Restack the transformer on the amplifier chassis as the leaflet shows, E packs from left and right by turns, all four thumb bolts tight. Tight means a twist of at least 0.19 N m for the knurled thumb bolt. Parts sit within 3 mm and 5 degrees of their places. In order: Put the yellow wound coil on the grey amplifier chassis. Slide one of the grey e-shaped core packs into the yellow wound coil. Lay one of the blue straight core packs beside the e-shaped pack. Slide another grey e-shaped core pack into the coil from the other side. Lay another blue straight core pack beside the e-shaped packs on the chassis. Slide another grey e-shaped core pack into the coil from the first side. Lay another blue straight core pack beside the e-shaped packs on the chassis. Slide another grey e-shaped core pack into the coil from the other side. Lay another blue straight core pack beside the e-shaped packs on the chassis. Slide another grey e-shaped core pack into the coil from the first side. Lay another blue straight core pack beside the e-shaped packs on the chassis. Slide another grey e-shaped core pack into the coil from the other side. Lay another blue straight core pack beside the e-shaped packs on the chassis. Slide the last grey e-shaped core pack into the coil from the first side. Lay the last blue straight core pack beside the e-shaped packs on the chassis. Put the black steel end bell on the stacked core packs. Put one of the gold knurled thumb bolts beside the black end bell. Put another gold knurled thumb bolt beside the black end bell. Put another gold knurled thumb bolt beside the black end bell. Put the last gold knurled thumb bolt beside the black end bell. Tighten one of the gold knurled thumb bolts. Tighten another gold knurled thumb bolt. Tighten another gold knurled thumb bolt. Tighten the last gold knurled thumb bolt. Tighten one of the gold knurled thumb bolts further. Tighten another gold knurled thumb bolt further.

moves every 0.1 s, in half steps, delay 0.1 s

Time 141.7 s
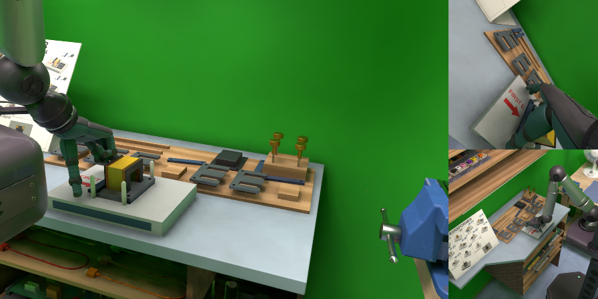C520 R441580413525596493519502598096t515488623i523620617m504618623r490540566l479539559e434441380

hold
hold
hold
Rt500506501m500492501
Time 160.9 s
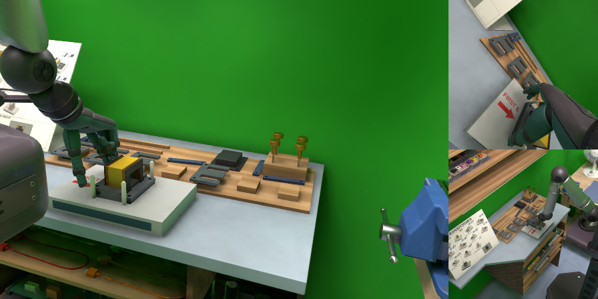C520 R441575415523597494519502598096t515493624i524606624m506603625r490540566l479539559e425438376

R465486623504500512500
R464494640504500514500
R462496645504500514500
R461496647504500512500
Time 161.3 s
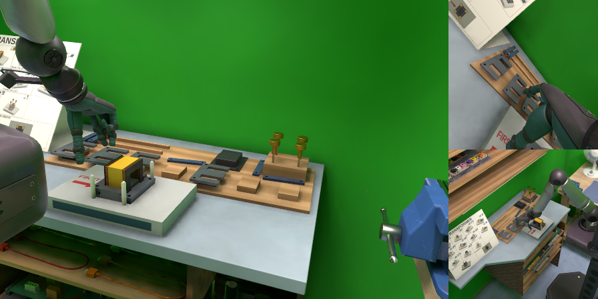C520 R434573437516599496519501598096t515488623i524606624m506606625r490540566l479539559e419439376

R459496647504500512500
R459496649506500515500
R457496648506500515500
R460496645506500513500
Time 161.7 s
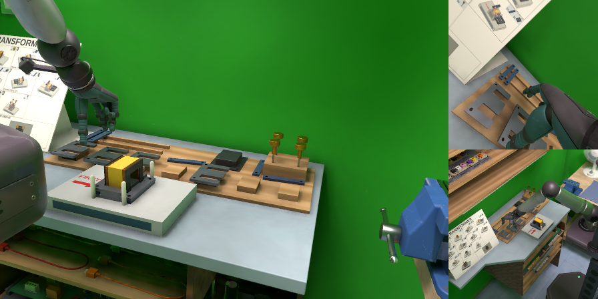C520 R427573464508600498519501598096t515487623i524606624m506606625r490540566l479539559e404451383

R464502633504498512500
R471508613505500510500
R481522574504500508500
R491530539
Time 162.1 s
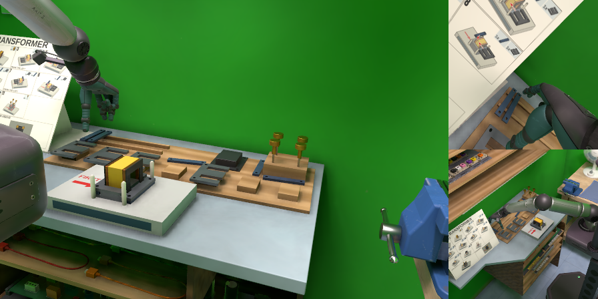C520 R420574488501600499518500598096t515487623i524606624m506606625r490540566l479539559e395470390

R500524513
R503512503
hold
hold
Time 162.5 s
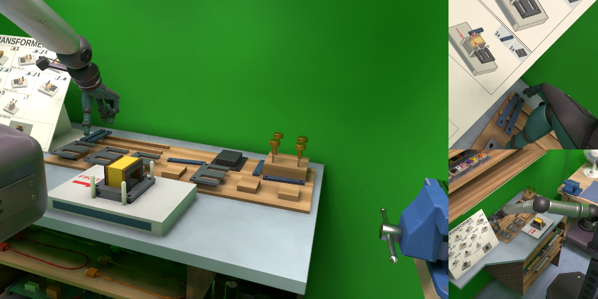C520 R419577491500600500518500598096t515487623i524606624m506606625r490540566l479539559e396476393

hold
Rt500509501i498508496m498507499
hold
Rt500507501
Ri500506497
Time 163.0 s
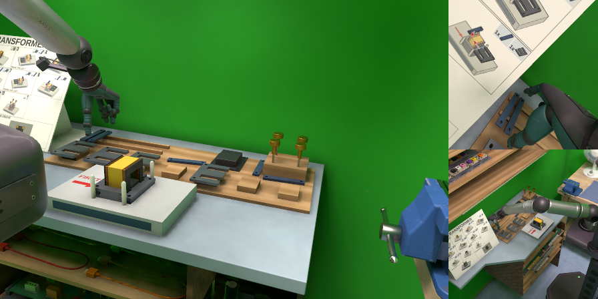C520 R419578491500600500518500598096t515495624i522609623m504613624r490540566l479539559e396476393

hold
Ri501506497
hold
Ri500506497
Ri500506497
Ri500506497
hold
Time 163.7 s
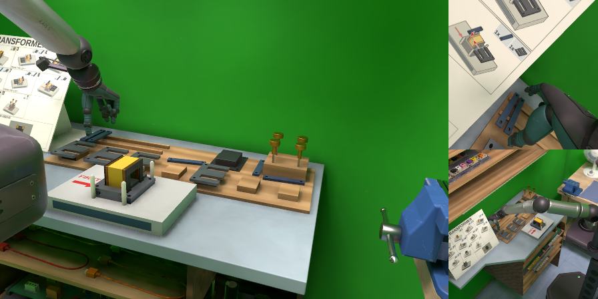C520 R419578491500600500518500598096t515496624i522614621m504613624r490540566l479539559e396476393

hold
R501514496
R501530496
R501538496
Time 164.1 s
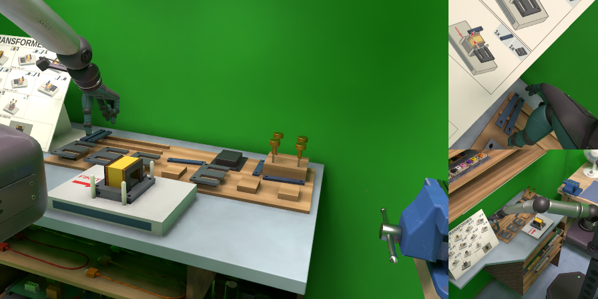C520 R419578491500600501518499598096t515496624i522617619m504613624r490540566l479539559e396477393

R499532496e497528508
R499520496
hold
hold
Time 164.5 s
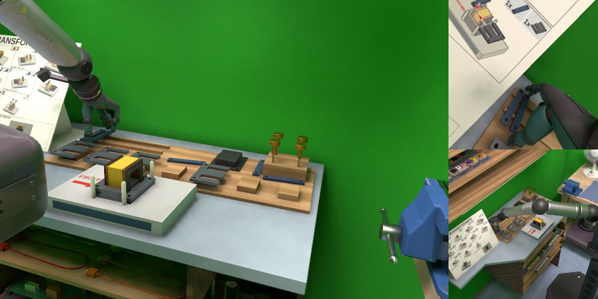C520 R419584491500600500518500598096t515496624i522617619m504613624r490540566l479539559e396481394

hold
R501498498
R498498499500498500500
hold
R499498497
hold
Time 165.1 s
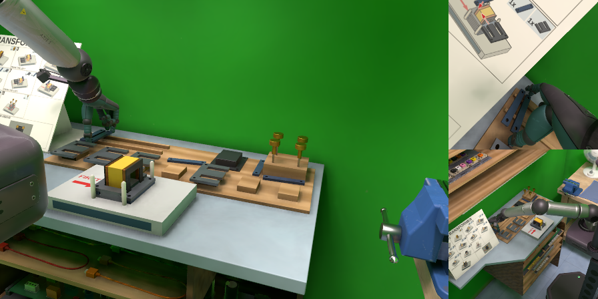C520 R418585491500600500518500598096t515496624i522617619m504613624r490540566l479539559e396481394

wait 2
Rt500512500m500492501
Rm500488502
Rm500488502
Rt500509500m500487502
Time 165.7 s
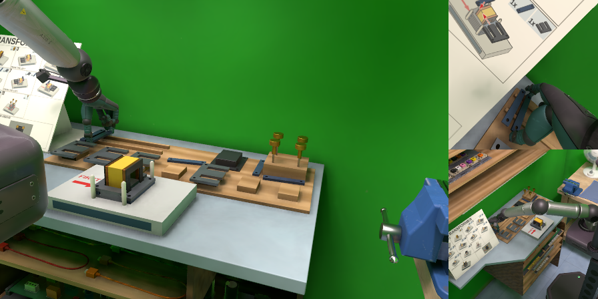C520 R418585491500600500518500598096t515503624i522617619m504609625r490540566l479539559e396481394

Rt499510501m500487502
Rt498510501
Rt498512502
Rt497512502
hold
